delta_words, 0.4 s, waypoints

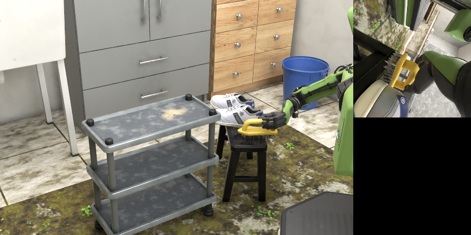R 355 852 1646, -98 20 -8, 8 2 -100, 47, tips 15 16 125, 21 78 125, 4 77 125, -12 74 121. Camera 1217, 0 45 89, 100 0 0

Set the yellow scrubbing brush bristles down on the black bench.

R right 4 tipnear 1 ccw 1 open 1t500500500i500500500m500501500r500504500
